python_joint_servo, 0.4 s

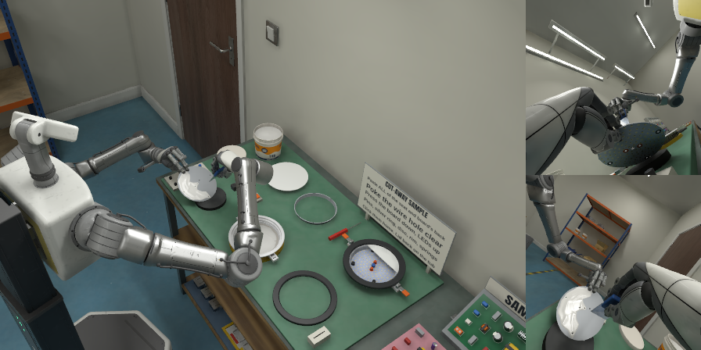R joints 44 50 -27 107 113 -60 -40, 606 -103 175, 2 53 -85, 6 85 53, 3, tips 17 41 134, 26 59 135, 7 60 135, -11 46 60. L joints 23 31 -14 91 141 -62 -83, 582 71 99, 8 -95 -29, -3 29 -96, 0, tips 17 -40 133, 26 -52 135, 7 -52 134, -11 -47 60. Torso joints 659. Base. Camera -311 -1176 1402, 55 51 -66, 68 -73 0
right.servo_j([0.768, 0.877, -0.464, 1.864, 1.975, -1.041, -0.706])
right.gripper.move(0.003)
right.move_thumb(0.017, 0.041, 0.134)
right.move_index(0.026, 0.059, 0.135)
right.move_middle(0.007, 0.060, 0.135)
right.move_ring(-0.011, 0.046, 0.060)
left.servo_j([0.406, 0.539, -0.250, 1.593, 2.466, -1.075, -1.452])
left.gripper.move(0.000)
left.move_thumb(0.017, -0.040, 0.133)
left.move_index(0.026, -0.052, 0.135)
left.move_middle(0.007, -0.052, 0.134)
left.move_ring(-0.011, -0.047, 0.060)
torso.move(0.659)
base.move(0.000, 0.000, 0.000)

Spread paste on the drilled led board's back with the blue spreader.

right.servo_j([0.996, 0.863, -0.634, 1.755, 1.623, -0.972, -0.336])
right.gripper.move(0.000)
right.move_thumb(0.018, 0.087, 0.106)
right.move_index(0.019, 0.033, 0.121)
right.move_middle(0.005, 0.040, 0.123)
left.move_thumb(0.015, -0.085, 0.106)
left.move_index(0.018, -0.030, 0.123)
left.move_middle(0.004, -0.032, 0.120)
